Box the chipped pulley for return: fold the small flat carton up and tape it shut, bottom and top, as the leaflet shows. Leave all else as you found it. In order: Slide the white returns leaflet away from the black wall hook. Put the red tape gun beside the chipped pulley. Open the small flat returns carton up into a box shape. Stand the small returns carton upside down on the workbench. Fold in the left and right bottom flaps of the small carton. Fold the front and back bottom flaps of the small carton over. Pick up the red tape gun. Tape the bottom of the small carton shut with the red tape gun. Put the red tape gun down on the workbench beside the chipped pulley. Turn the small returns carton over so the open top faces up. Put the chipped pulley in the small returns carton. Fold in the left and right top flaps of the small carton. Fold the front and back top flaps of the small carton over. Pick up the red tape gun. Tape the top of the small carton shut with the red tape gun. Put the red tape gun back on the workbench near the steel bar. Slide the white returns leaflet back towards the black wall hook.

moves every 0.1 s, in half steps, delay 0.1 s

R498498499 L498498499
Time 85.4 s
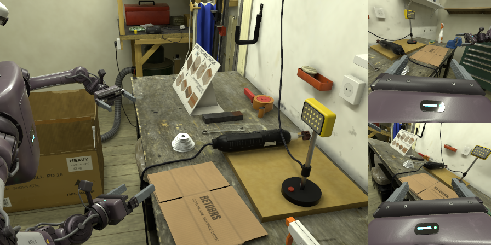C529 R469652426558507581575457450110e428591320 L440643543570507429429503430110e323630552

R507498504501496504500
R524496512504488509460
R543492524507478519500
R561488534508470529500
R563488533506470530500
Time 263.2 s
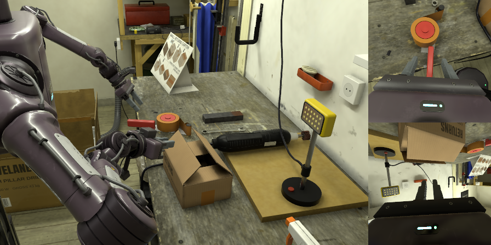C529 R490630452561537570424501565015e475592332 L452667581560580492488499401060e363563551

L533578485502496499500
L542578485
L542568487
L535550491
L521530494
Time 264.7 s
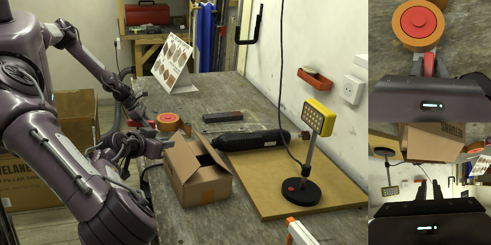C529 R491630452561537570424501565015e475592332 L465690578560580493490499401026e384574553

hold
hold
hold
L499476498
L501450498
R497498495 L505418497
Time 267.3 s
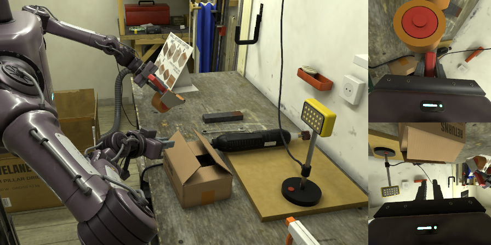C529 R491630452561538570424501565015e475592332 L482635564576564485561440552022e362562551

L514460484449460501500
L514460484447462502500
L514460484447462502500
L516460483447462504500
L514460484445462504500
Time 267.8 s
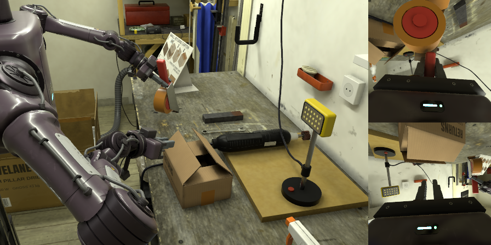C529 R490630452561537570424501565015e475592332 L487626561580558483534480592022e361561551

L514458484443462505500
L514460484443464505500
L514460484443464503500
L514462484443466505500
L512462484441468505500
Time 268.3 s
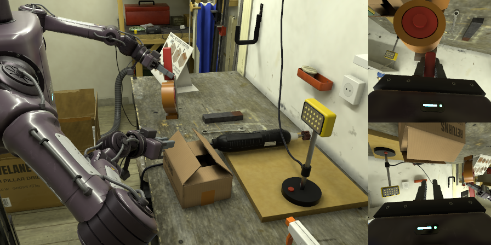C529 R490630452561537570424501565015e475592332 L491616557584551482500533594022e361561551

L514460484443468505500
L510468485452472504500
L507474488462480504500
L502484493478490502500
hold
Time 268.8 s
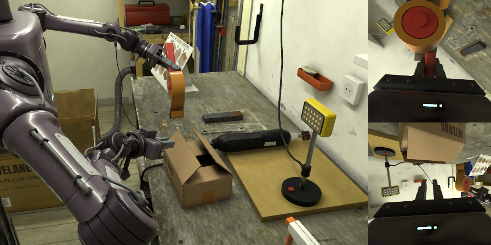C529 R490630452561537570424501565015e475592332 L495609555586547480480566572022e361561551

hold
R505504517501506498500
R511512541505512495500 L499494496498500499500
R518520568506518492500
R522524585508522490500
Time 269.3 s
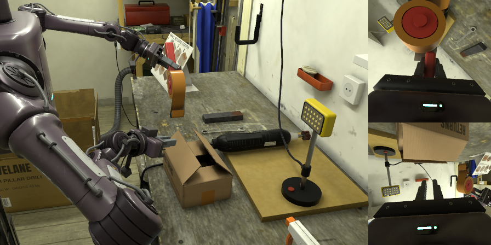C529 R493632459566534567428502570015e476597339 L495609554586547480480567572022e361561551

R522524593510524489500e488570644
R526522590510526489500e477556642
R539518585511526487500e470542628
R555516575509524487500e469526610 L496494493
R574508561508518492500e484506579
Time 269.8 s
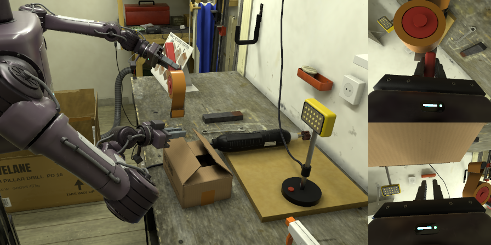C529 R504640486584520550448502585015e471616381 L494609555586547480480567572022e361561551

R581510549505510495500e493496553
R566536532501504498500e491500536
R542562518e480508528
R516572506e475514521
R498568499e474516519
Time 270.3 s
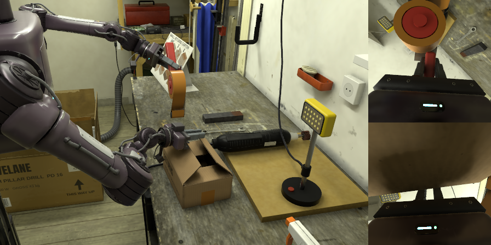C529 R519651495587517546453501588015e466617390 L495609555586547480480567572022e361560551

R494562493e475514517
R494560491e477514514
R498550494e479510516
R500544494e479510516
R503530495e487504514
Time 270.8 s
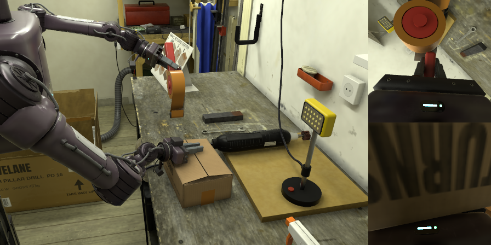C529 R517663495587516547452501588015e461620393 L494609554586547480480567572022e361560551

R500518494498500501500
hold
hold
L505498478
L511496454
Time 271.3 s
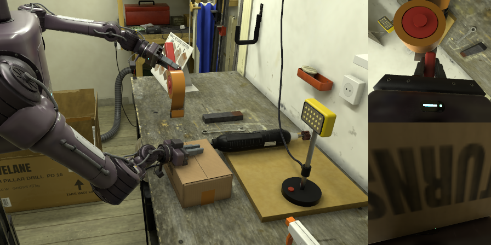C529 R517664495587516547452500588015e460620394 L494609554586547480480567572022e361560551

L520496427
L524496411498498501500
L524498403
L524496403
L524498403498500499500
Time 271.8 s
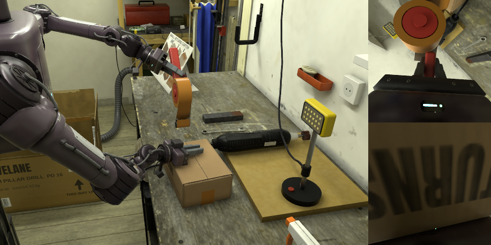C529 R517664495587516547452500588015e460620394 L500609533586547482479567572022e365561552

L524498403
L526500402500500500500
L526500402
L524500403501500502500e571508502
L524500403502500501500e580502498
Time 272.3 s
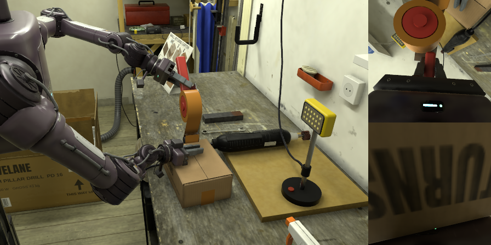C529 R517664495587516547452500588015e460620394 L507610507586547483478566572022e379564554

L526500402504502499500
L526504404502502501500
L525504405502500501500
L525504405502500501500
L524506403502502501500e595506461
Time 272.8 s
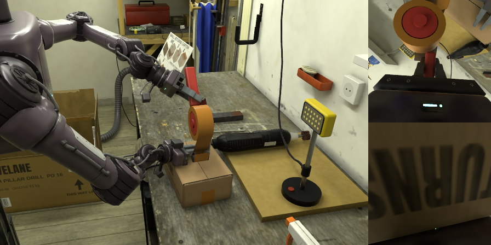C529 R517664495587516547452500588015e460620394 L515611478586550486477561576022e409568549

L526506404504502501500
L524518409511502503500
L519536416518500506500
L515552432525500508500e576540428
L511562447529502509500e555554428
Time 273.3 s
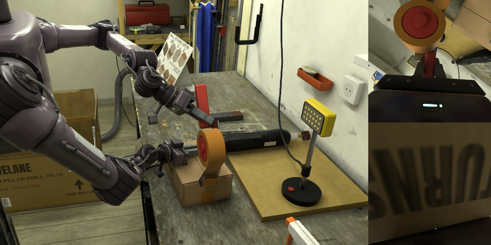C529 R517664495587516547453500588015e460620395 L522620455583555494475548584022e434574533

L509566456531502508500e546554430
L506562461531502508500e541540429
L504550468525502508500e531526438
L502534477516500506500e522516457
L501516489507500502500
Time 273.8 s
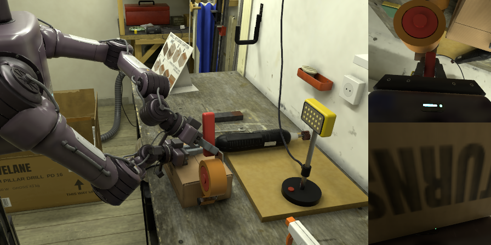C529 R517664495587516547453500588015e460620395 L524635445579561509473522594022e444584515

L499502498
hold
hold
L498498499500500500500
hold
